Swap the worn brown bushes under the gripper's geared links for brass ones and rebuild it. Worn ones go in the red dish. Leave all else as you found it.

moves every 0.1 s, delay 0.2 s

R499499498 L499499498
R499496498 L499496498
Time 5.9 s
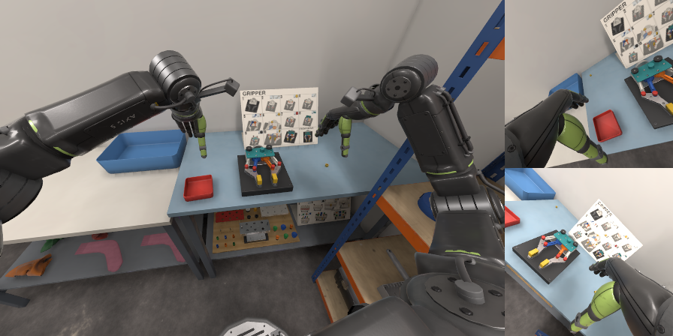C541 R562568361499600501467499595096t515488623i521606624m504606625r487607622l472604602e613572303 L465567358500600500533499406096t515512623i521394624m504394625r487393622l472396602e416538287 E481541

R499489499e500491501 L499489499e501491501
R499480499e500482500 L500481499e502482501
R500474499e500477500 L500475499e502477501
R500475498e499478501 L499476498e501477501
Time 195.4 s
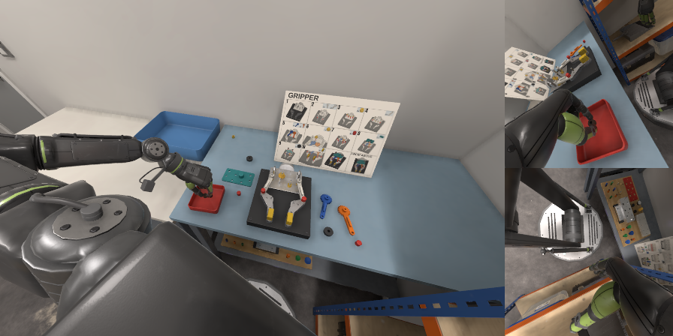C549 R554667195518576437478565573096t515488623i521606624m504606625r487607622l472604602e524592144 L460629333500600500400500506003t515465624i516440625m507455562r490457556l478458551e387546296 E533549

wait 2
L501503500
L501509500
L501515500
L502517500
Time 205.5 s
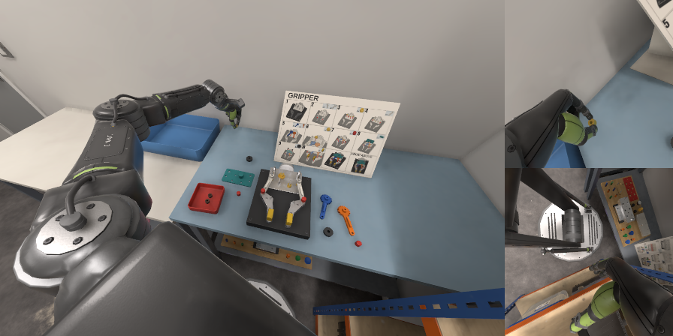C549 R554667195517576437478565573096t515488623i521606624m504606625r487607622l472604602e524592144 L484616417500600500453500412002t515465624i516440625m506456563r490458556l478458551e426558338 E533549

L532500449499515500500
L532500448499516500500
L533500449499516500500
L533500449499515500500
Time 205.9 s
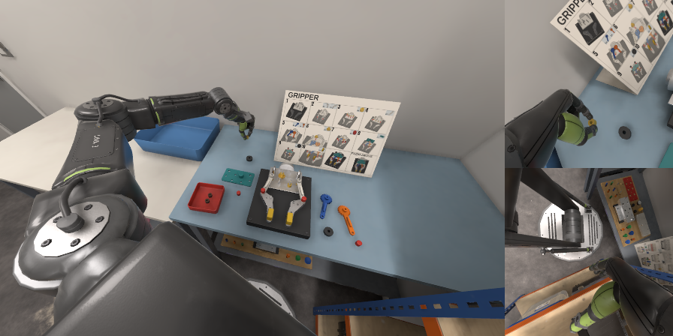C549 R554667195517576437478565573096t515488623i521606624m504606625r487607622l472604602e524592144 L498616396500600500434500425002t515465624i516440625m506456563r490458556l478458551e421556335 E533549

L533500449499515500500
L532500450500516500500e509500505
L530499452500515500500e511499506
L528499456499513499500e514499507
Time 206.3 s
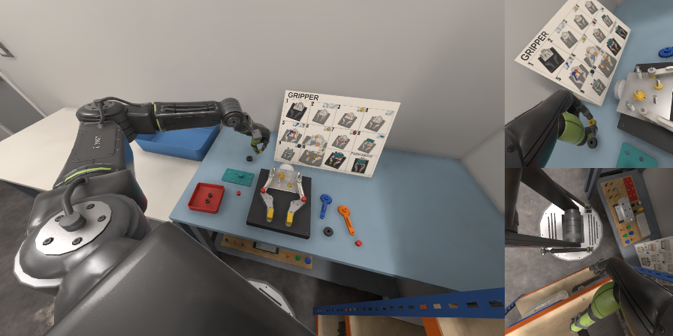C549 R554667195518576437478565573096t515488623i521606624m504606625r487607622l472604602e524592144 L514616371500600500417500445002t515465624i516440625m506456563r490458556l478458551e423557336 E533549

L524502462499512500500e515501507
L520503469500510500500e514503506
L515506477500507500500e509506504
L510509485499504500500e508506503
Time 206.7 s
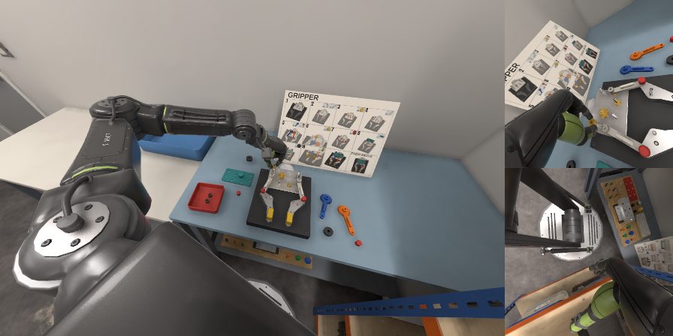C549 R554667195518576437478565573096t515488623i521606624m504606625r487607622l472604602e524592144 L525617353500600500408500462002t515465624i516440625m506456563r490458556l478458551e429558339 E533549

L505508493
L502504498
hold
L500500500
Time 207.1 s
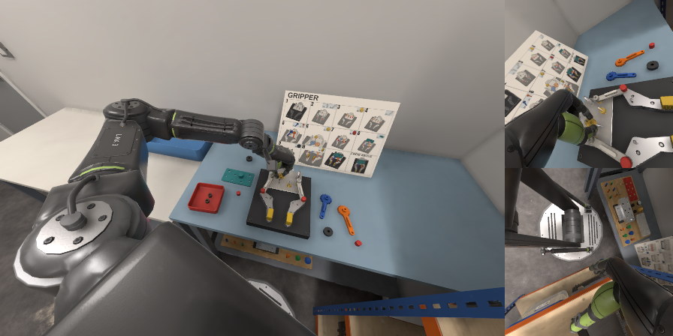C549 R554667195517576437478565573096t515488623i521606624m504606625r487607622l472604602e524592144 L528620348500600499406500467002t515465624i516440625m506456563r490458556l478458551e431560340 E533549

hold
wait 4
L501500501
hold
hold
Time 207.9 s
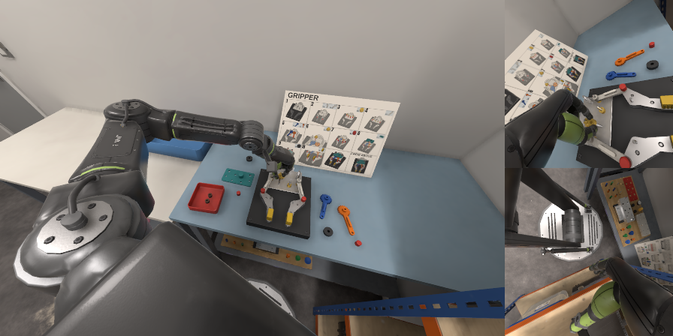C549 R554667195517576437478565573096t515488623i521606624m504606625r487607622l472604602e524592144 L528620348500600499406500466002t515465624i516440625m506456563r490458556l478458551e431560340 E533549

hold
L501502500
L501504500
L501504500
L501503500
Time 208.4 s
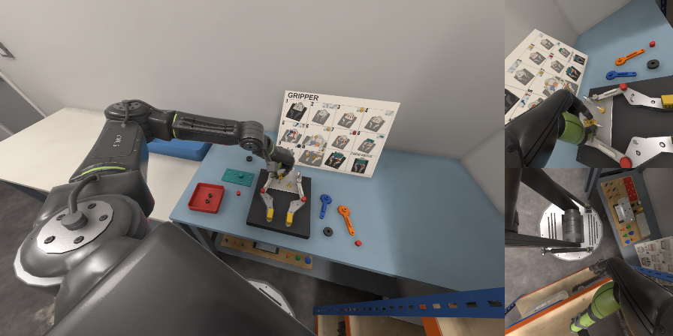C549 R554667195518576437478565573096t515488623i521606624m504606625r487607622l472604602e524592144 L528621348500600499406500466002t515465624i516440625m506456563r490458556l478458551e431560340 E533549

L501503499
L501502499
hold
L500500500
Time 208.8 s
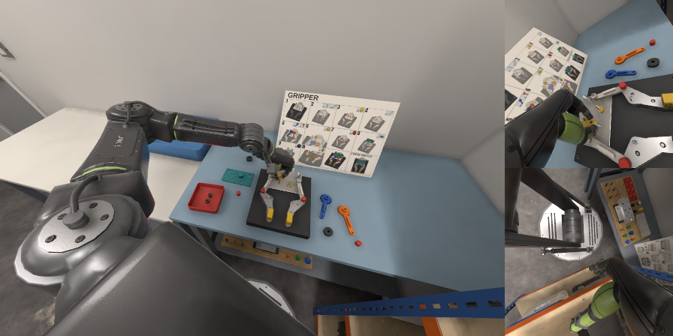C549 R554667195517576437478565573096t515488623i521606624m504606625r487607622l472604602e524592144 L528623348500600499406500466002t515465624i516440625m506456563r490458556l478458551e431561340 E533549

hold
hold
L501504499
L501510499
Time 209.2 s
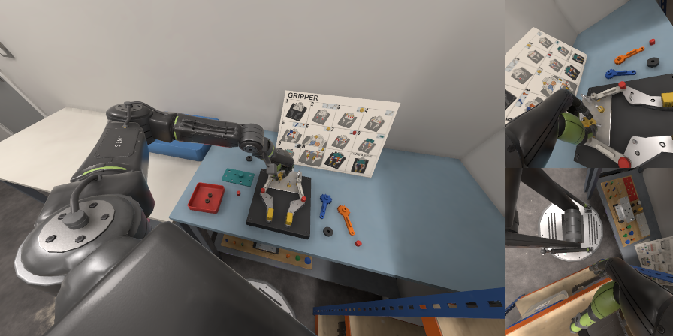C549 R554667195517576437478565573096t515488623i521606624m504606625r487607622l472604602e524592144 L528623348500600499406500467002t515465624i516440625m506456563r490458556l478458551e431561340 E533549

L501515499
L501517499
L501513499
L500508500t500492498i501507498m500499500r500499499
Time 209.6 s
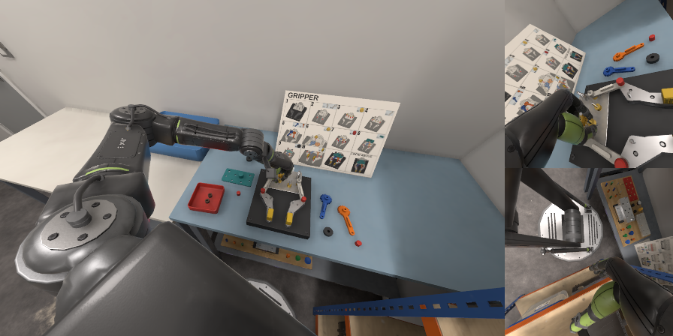C549 R554667195518576437478565573096t515488623i521606624m504606625r487607622l472604602e524592144 L528628348500600499406500466002t515465624i516440625m506456563r490458556l478458551e432563340 E533549

Lt500497499i500502499r500499500
Lt500501500i500499500m500501500r500501500
Lt500504500i500497500m500501500r500501500
hold
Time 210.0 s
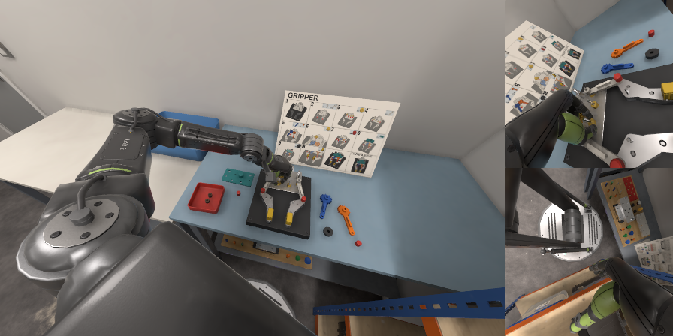C549 R554667195517576437478565573096t515488623i521606624m504606625r487607622l472604602e524592144 L528631348500600499406500467003t515465624i515438625m506455563r490457556l478458551e432565340 E533549

Li500498500
Lt501503500i500499500m500501503r500501502l500502502
Lm500500506r500501506l501503503
L501499500t500502500m500500505r500500505l501502505
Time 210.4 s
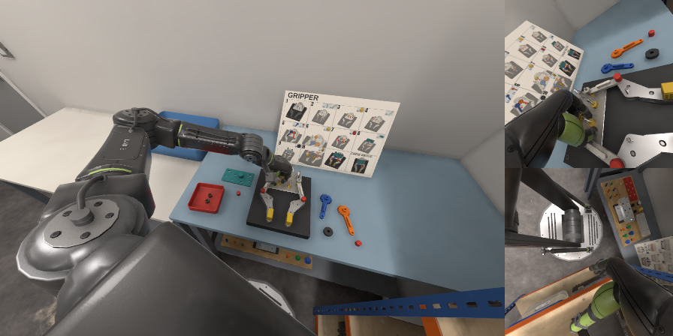C549 R554667195517576437478565573096t515488623i521606624m504606625r487607622l472604602e524592144 L528631348500600499406500466008t515469624i515435625m506457564r490459557l478459552e432565340 E533549

L501495500m500500503r500500503
L501490500m500500502r500500502l500500503
L501484499m500500502r500500502
L501479499m500500502r500500502l500500502
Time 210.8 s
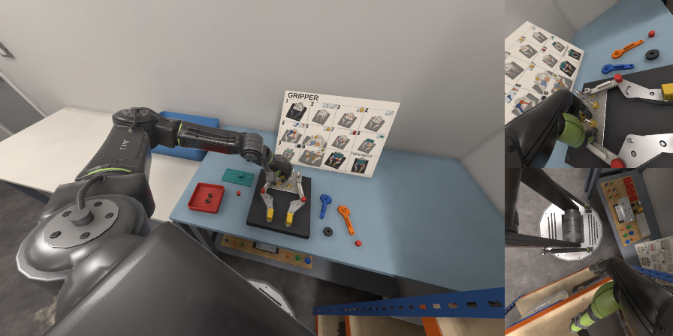C549 R554667195517576437478565573096t515488623i521606624m504606625r487607622l472604602e524592144 L528630348500600499406500466010t515471624i516435625m506457569r490459562l479461556e432564340 E533549

L501476500m500500502r500500502
L500478500m500500502r500500502l500500502
L500482500i499500500m500500502
L501487500m500500502
